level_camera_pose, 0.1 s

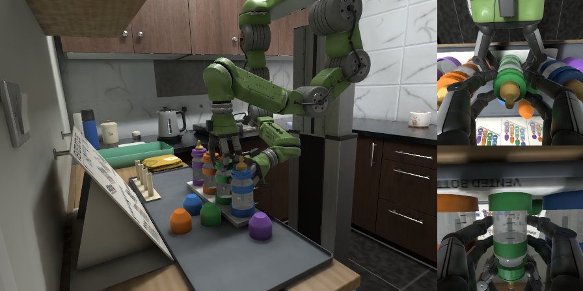R 11 278 722, -84 28 -46, 48 0 -88, 47, tips 19 -32 146, 18 32 146, -18 31 146, -18 -31 146. L 7 220 720, 0 100 0, 42 0 -91, 38, tips 19 27 146, 18 -27 146, -18 -26 146, -18 26 146. Base. Camera 354, -1 22 98, 100 5 0
R503570430416528454548500412047t500500500i500500500m500500500r500500500 L502555430500600500542500409038t500500500i500500500m500500500r500500500 B500500500

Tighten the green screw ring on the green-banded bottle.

R503569430415528454548500412033t500522493i500468489m500469489r500532489 L502555430500600500493500400023t499479493i500531488m500529489r500470489
